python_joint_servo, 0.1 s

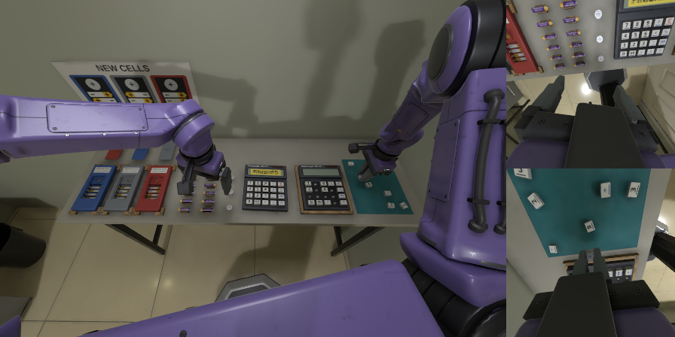R joints 136 9 -32 111 41 -36 51, 403 -463 64, 0 0 -100, -99 16 0, 15. L joints 125 24 61 113 93 80 -158, 408 44 182, 0 0 -100, -50 -87 0, 94. Torso joints 747. Base. Camera 120 -15 649, 55 -12 -83, -21 -98 0
right.servo_j([2.372, 0.154, -0.560, 1.931, 0.723, -0.624, 0.885])
right.gripper.move(0.015)
left.servo_j([2.177, 0.424, 1.067, 1.973, 1.627, 1.398, -2.750])
left.gripper.move(0.094)
torso.move(0.747)
base.move(0.000, 0.000, 0.000)

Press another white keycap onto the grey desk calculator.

right.servo_j([2.421, 0.058, -0.469, 2.064, 0.761, -0.549, 0.936])
right.gripper.move(0.000)
left.servo_j([2.177, 0.425, 1.068, 1.973, 1.627, 1.397, -2.749])
